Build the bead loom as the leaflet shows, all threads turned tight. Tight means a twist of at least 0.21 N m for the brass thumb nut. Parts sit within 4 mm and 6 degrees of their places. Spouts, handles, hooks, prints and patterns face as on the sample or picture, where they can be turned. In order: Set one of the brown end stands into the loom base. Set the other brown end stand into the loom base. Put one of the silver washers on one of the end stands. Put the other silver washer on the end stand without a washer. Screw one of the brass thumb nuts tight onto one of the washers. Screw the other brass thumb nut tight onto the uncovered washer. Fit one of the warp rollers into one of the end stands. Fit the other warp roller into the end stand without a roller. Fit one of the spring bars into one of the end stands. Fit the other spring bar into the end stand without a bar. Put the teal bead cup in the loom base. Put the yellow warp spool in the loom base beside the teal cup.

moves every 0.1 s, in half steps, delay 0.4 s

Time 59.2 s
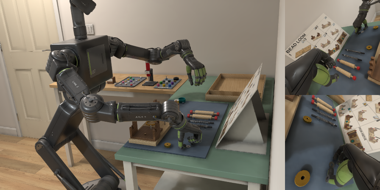C518 R537650517501600500582499558015t517526606i517569608m506544574r490540566l478539560e445597511 L560610609500599484451514586024t515473624i521434625m504434625r487433622l473431609e514589701

hold
hold
Ri500501501
hold
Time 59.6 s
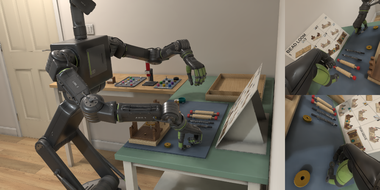C518 R537651517501600500582499558015t517525606i517568607m506544574r490540566l478539560e445597511 L560610609500599484451515586024t515473624i521434625m504434625r487433622l473431609e514589701

Rt500502501i500498501
Rt500505500i500495500
hold
R497500498i501495500
Ri501495500
Rt500501500
